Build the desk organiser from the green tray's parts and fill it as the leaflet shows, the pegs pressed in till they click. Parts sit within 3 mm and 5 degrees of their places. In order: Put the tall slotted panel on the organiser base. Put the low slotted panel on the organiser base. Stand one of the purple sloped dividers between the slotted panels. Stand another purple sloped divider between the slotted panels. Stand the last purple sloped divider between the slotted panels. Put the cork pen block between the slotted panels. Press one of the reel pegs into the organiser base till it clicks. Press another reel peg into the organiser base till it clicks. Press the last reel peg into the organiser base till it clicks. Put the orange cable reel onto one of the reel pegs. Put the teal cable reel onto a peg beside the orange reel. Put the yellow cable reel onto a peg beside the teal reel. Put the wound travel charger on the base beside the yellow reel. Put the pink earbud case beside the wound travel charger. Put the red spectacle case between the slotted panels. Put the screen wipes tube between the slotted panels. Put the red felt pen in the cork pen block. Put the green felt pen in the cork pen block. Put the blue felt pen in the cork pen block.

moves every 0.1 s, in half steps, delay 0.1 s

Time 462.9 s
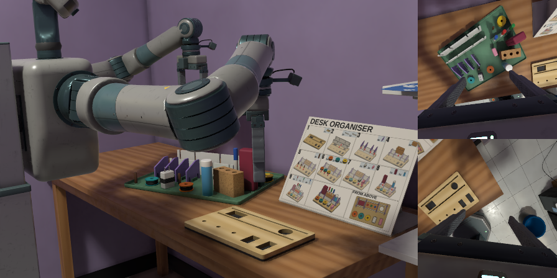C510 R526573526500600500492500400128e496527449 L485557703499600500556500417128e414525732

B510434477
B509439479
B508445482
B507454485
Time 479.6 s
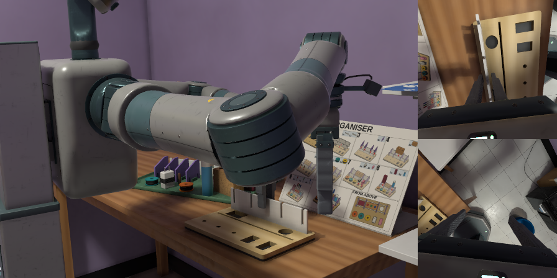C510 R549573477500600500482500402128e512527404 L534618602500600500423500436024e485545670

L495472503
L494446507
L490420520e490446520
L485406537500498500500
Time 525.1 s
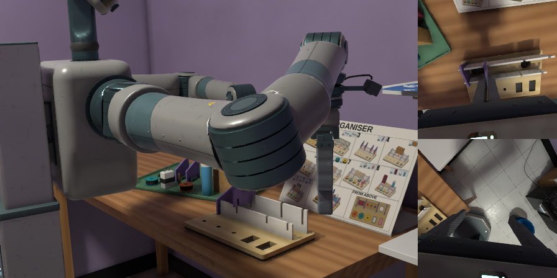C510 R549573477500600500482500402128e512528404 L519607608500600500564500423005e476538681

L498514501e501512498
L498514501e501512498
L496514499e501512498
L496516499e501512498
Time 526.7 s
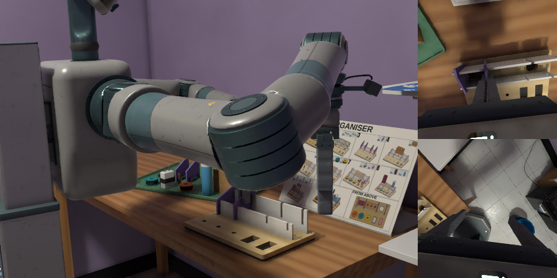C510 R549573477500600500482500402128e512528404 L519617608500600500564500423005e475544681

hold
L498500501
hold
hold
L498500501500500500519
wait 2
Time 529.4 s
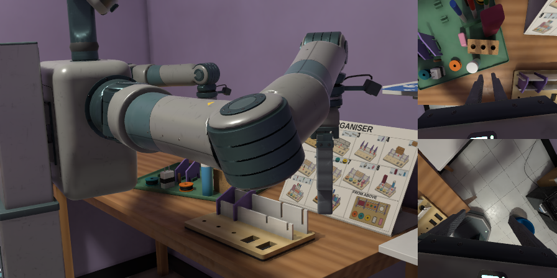C510 R549573477500600500482500402128e512528404 L494594668500600500575500434024e422530709

L436508638500488500500
L436508638502488501500
L434508635502488501500
L436510636502490501500e420498498
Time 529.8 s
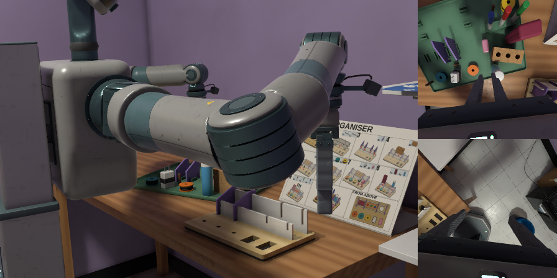C510 R549573477500600500482500402128e512528404 L485595689500600499579499439024e404531710

L436512636502490501500
L437516634502490501500
L439520628502490501500
L444522617502492501500
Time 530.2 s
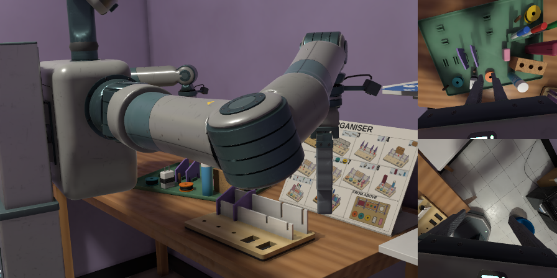C510 R549573477500600500482500402128e512528404 L476597709500600499582500443024e392531710

L449524604502492501500
L458524588
L465528571
L473530552502498499500
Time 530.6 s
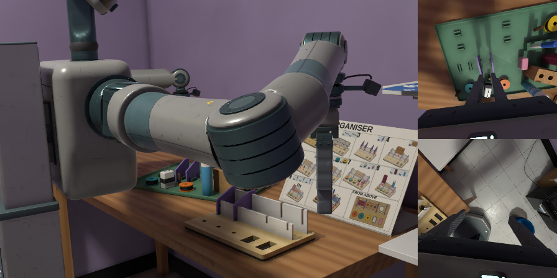C510 R549573478500600500482500402128e512528404 L469601725500600499584500446024e386533709

L481532536502498499500
L488532521
L493530510
L497522503
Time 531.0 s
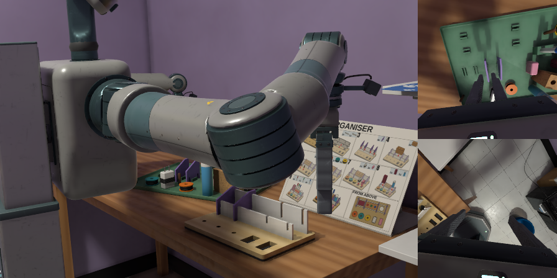C510 R549573478500600500482500402128e512528404 L466607731500600500585500447024e384534709

L499514502
hold
L498502499
hold
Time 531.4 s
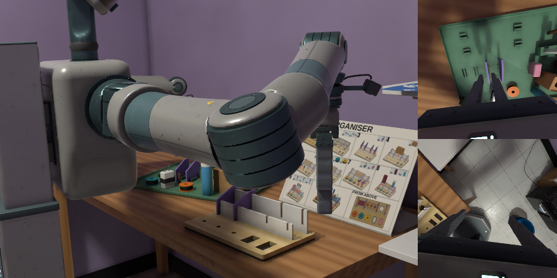C510 R549573478500600500482500402128e512528404 L466609732500600500585500447024e384535709

hold
hold
hold
L501498498
L501498496
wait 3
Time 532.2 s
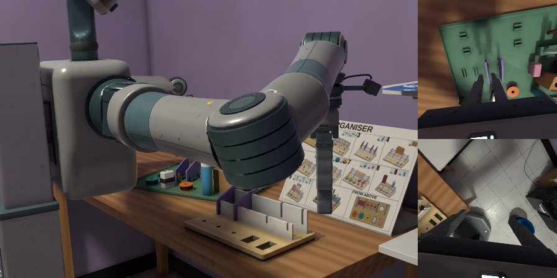C510 R549573478500600500482500402128e512528404 L466609731500600500585500447024e384535709

hold
L501510498
L501524498
L501546498
L501560498e510512501
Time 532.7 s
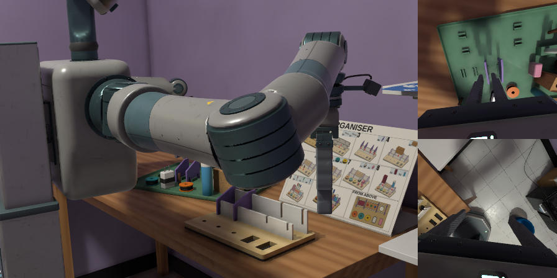C510 R549573477500600500482500402128e512528404 L466611731500600500585500447024e384535709

L499560498e512512501
L499550498500500500500e510510501
L498532499e508504502
L498516499
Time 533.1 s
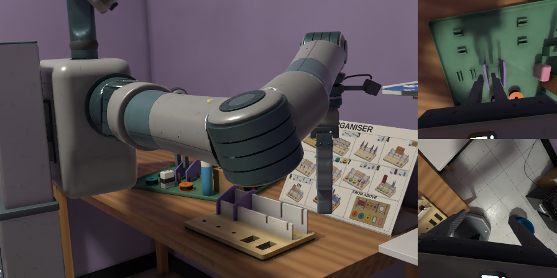C510 R549573477500600500482500402128e512527404 L466620731500600500585500447024e386537709

hold
hold
hold
hold
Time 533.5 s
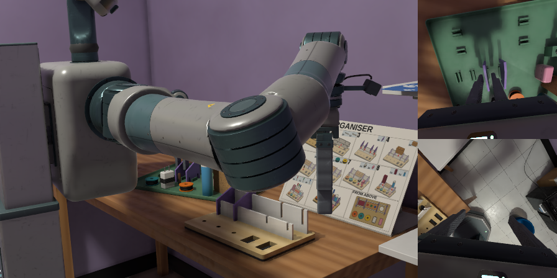C510 R549573477500600500482500402128e513529404 L466621731500600500585500447024e386537709

L498498499500500500476
hold
hold
hold
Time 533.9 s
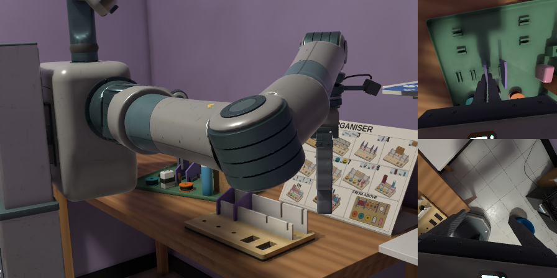C510 R549573478500600500482500402128e513529404 L466621731500600500585500447005e386537709

L501494498
L501474498
L501446496
L506414485
L513392468
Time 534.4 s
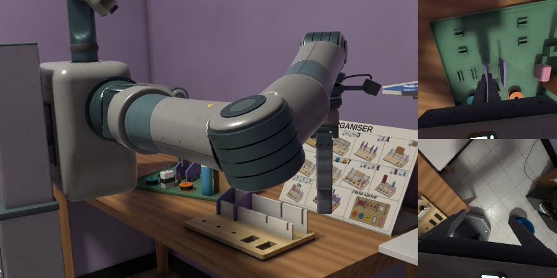C510 R549573478500600500482500402128e513529404 L466617731500600500585500447005e386536709

L526384445500502500500
L537390421500504500500
L549404400499506502500
L555418387499506502500
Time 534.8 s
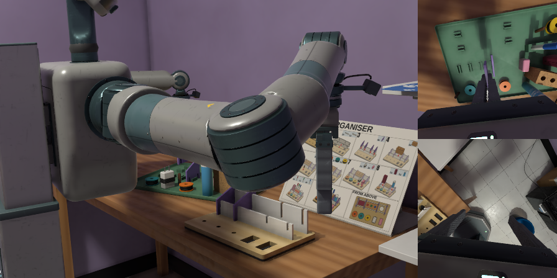C510 R549573477501600500482500402128e513529404 L471601723501600501584500446005e386533709

L560432378498508501500
L563444373498508499500e569480507
L565456369498508499500e579480506
L565464367498508499500e586478504
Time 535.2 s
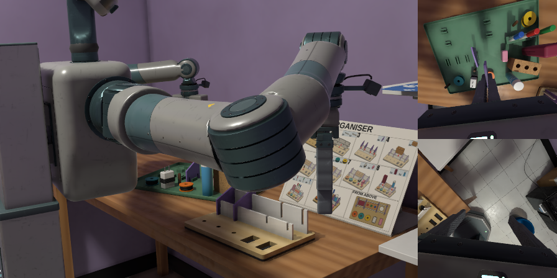C510 R549573477500600500482500402128e513528404 L480591704500600501582500443005e394530710

L566470363498508499500
L568476363498510499500
L569480362498510499500
L569482362498510499500
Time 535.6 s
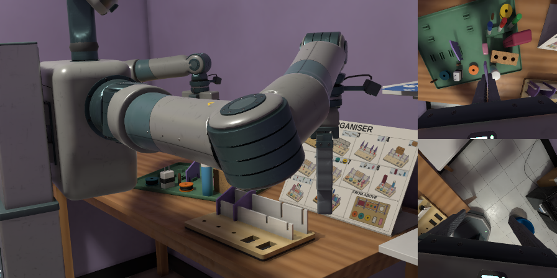C510 R549573477500600500482500402128e512528404 L490586684500600501580500439005e407527710

L569486362498510499500
L569488362500510500500
L568492363500510500500e634486468
L566494363498510499500e637486458
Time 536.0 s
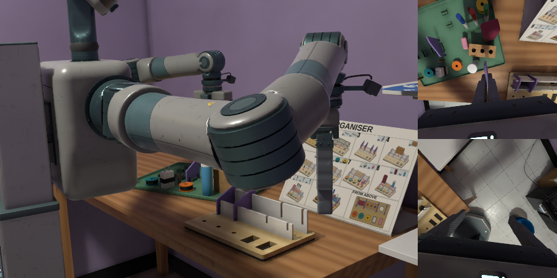C510 R549573477500600500482500402128e512528404 L500584663500600501576500435005e426526708

L566496363498510499500e632488454
L567498361498510499500e637492443
L569500362498510499500e635492436
L569500362498510499500
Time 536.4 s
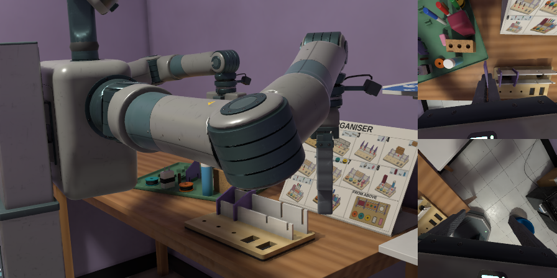C510 R549573477500600500482500402128e512528404 L511584642499600500573501432005e446524701

L568502363499510498500
L568504363499510498500
L566508365501510498500
L566512365501508498500
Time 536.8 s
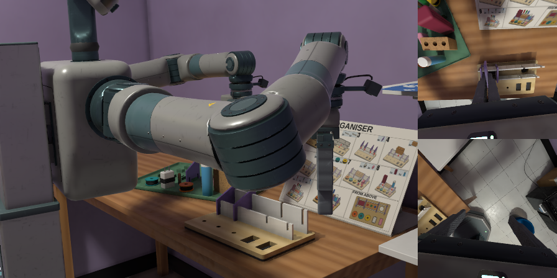C510 R549573477500600500482500402128e512528404 L521584621500600500569500428005e466523689

L565516369501508498500
L561520374499506498500
L555524387498506499500
L547528401498506499500
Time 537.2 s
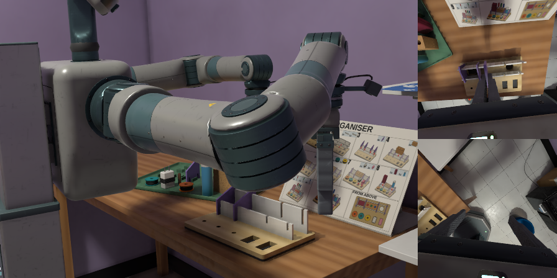C510 R549573477500600500482500402128e512528404 L531587601500600501566501425005e483524674

L538532419
L531536436499504498500e541520443
L521542454e528524460
L515546471e518526474
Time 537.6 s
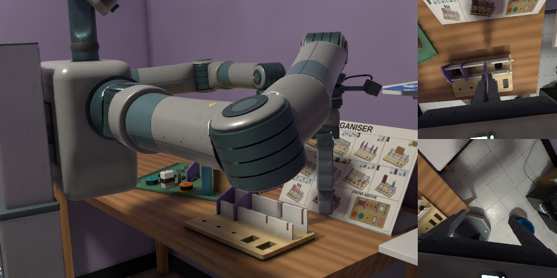C510 R549573477500600500482500402128e513528404 L537592588499600500564501424005e493527662

L505540483
L502530494
L499518498
L498510499
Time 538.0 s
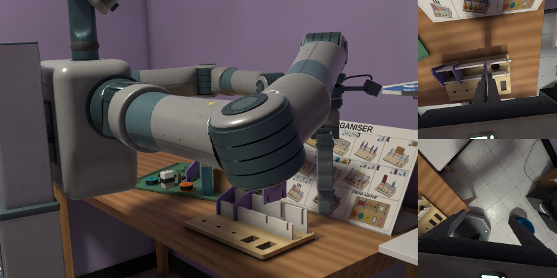C510 R549573477500600500482500402128e512527404 L539598585500600500564500423005e495530658

L498506499
hold
hold
hold
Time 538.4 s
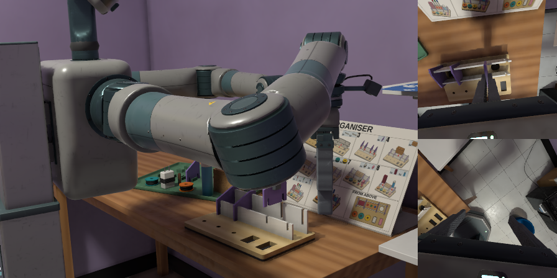C510 R549573477500600500482500402128e512527404 L539600585500600500564500423005e495532658

hold
hold
hold
L495498503
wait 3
L498498501
hold
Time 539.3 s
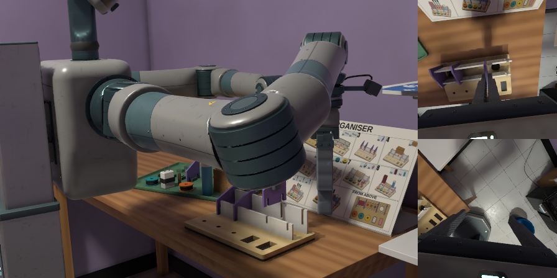C510 R549573477500600500482500402128e512527404 L538600586500600500564500423005e495532659

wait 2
L498500499
L496502499
L496508499
L496510499
L498512499
L498514499
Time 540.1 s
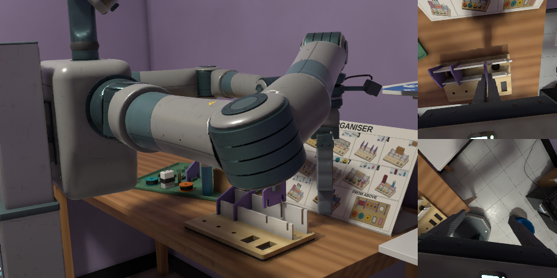C510 R549573477500600500482500402128e512527404 L538601585500600500564500423005e495532659

L498514501
L498514501
L498514501
L498512499
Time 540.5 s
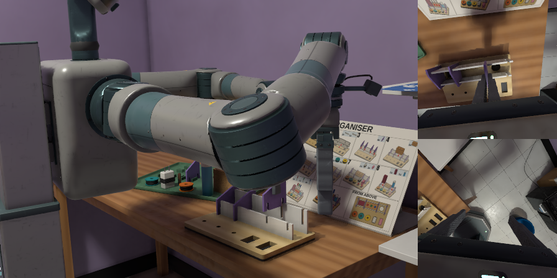C510 R549573477500600500482500402128e512527404 L538603585500600500564500423005e495534658

L498512499
L498512499
L498514501
L498514501
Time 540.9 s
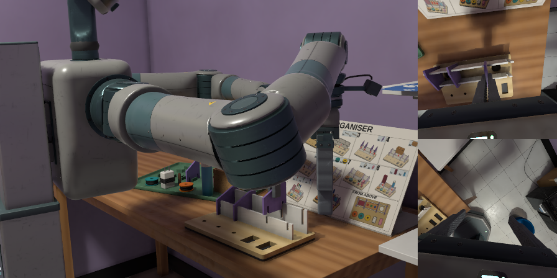C510 R549573477500600500482500402128e512527404 L538605585500600500564500423005e495535658

L498514501
L498514501
L498514501
L496514501
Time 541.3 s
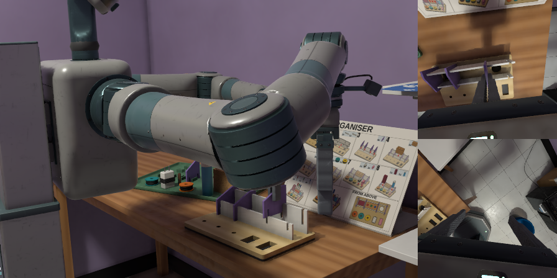C510 R549573477500600500482500402128e512527404 L539608585500600500564500423005e494537658

L498514501
L498512501
L498512501
L498512501502500501500
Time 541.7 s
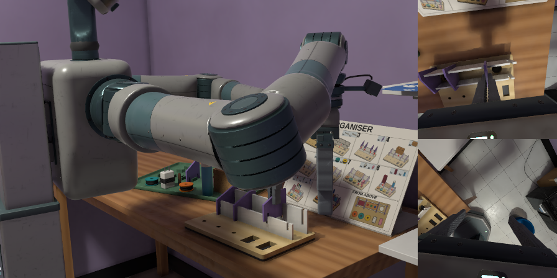C510 R549573477500600500482500402128e512527404 L538610585500600500564500423005e494538658

L498514499
L498514499
L498514499
L498514501
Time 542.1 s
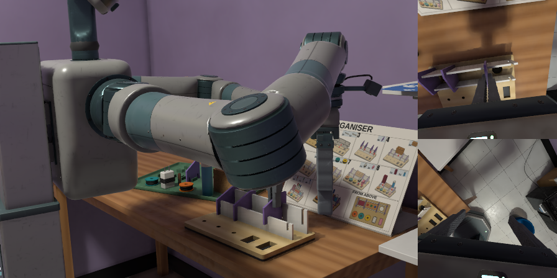C510 R549573477500600500482500402128e512527404 L539613585500600501564501423005e495540658

L496514501
L496514501
L498514501
L498514501
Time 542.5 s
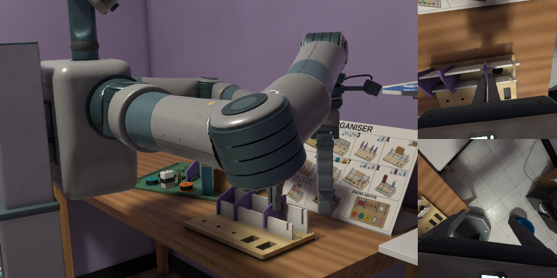C510 R549573477500600500482500402128e512527404 L538615585500600501564501423005e495541658

L498512501
L498510501
hold
hold
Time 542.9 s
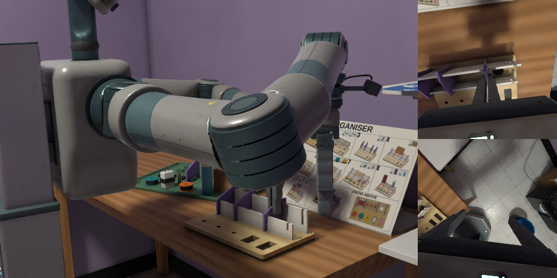C510 R549573477500600500482500402128e512527404 L538617585500600501564500423005e494543658

hold
L498500499500500500519
hold
hold
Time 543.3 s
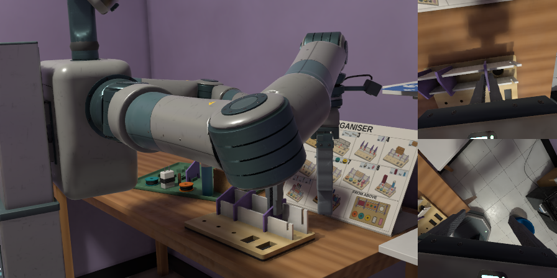C510 R549573477500600500482500402128e512527404 L538618585500600501564501423023e494543658

hold
L498494501
L498476501e501478502
L495450505e500464506
L492420512
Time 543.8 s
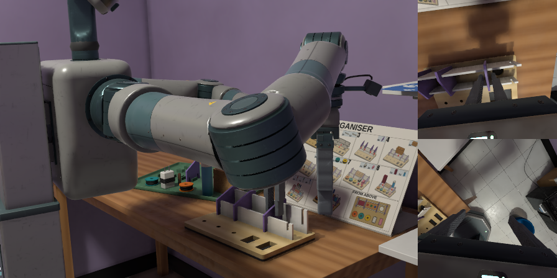C510 R549573477500600500482500402128e512527404 L538617585500600501564501423024e494543657

L487398523500498500500
L478392541
L468398562500496500500
L459418586500496500500
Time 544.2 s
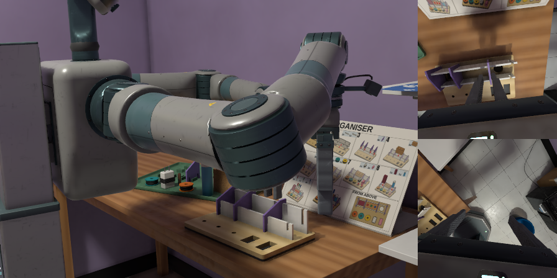C510 R549573477500600500482500402128e512528404 L537604588500600500564500424024e493534661

L449440606500494500500
L443464621500494500500
L439482628500492500500e406488598
L435494631499492502500
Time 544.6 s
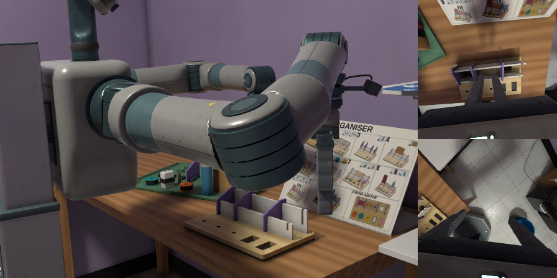C510 R549573477500600500482500402128e512528404 L531594602501600500566500425024e484528673

L435500633499490502500
L435502633499490502500
L435504633502490501500
L435504633502490501500
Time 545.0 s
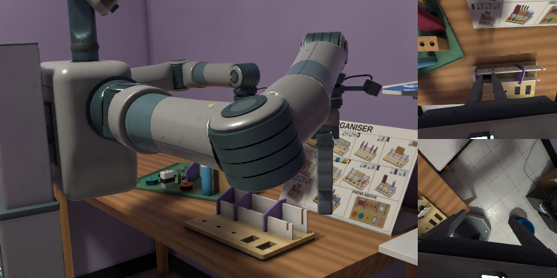C510 R549573477500600500482500402128e512528404 L522593622500600500570499428024e468528688

L435504633502490501500
L435504633500490500500e377502560
L435504633500490500500
L435504633500490500500
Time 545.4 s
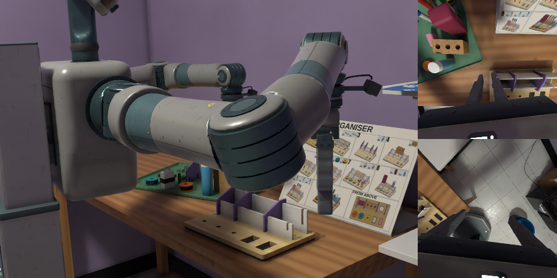C510 R549573477500600500482500402128e512528404 L513594643500600500573500432024e449529700

L435504633502490501500
L437504634502490501500
L437504634502490501500
L437506634500490500500
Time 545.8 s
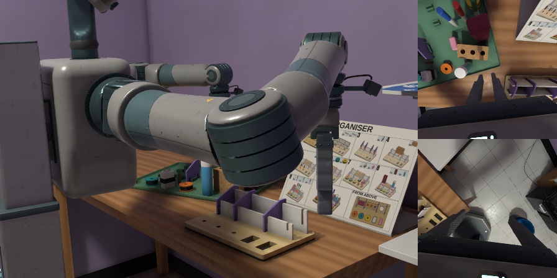C510 R549573477500600500482500402128e512527404 L504595663501600500577500436024e431530707

L435506633500490500500
L435508633500490500500e403500512
L435510633502490501500
L435512633502492501500
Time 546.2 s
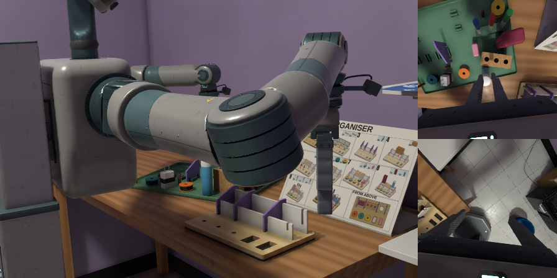C510 R549573477500600500482500402128e512527404 L495596684501600499580499440024e414531710

L437514632502492501500
L439518626502492501500
L441520618502492501500
L447522606
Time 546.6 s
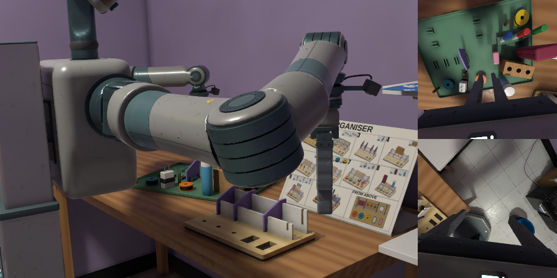C510 R549573477500600500482500402128e512527404 L486598704500600499583500444024e401531710

L455522593502494501500
L464524575
L470526560
L478530541
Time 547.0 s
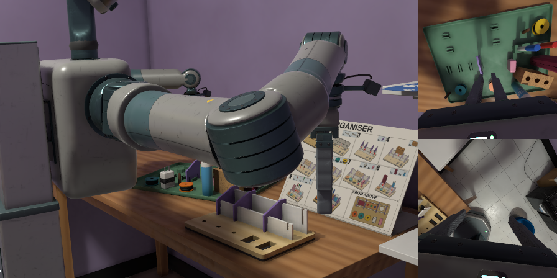C510 R549573477500600500482500402128e512527404 L479602719500600500584500446024e395533710

L485532529
L491530516
L494526507e502504501
L498516501e502498501
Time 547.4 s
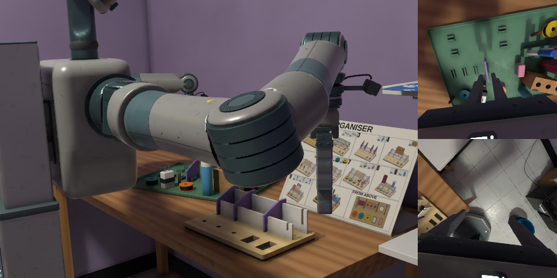C510 R549573477500600500482500402128e512527404 L477607725500600500585500447024e393534710

L498510499
hold
hold
hold
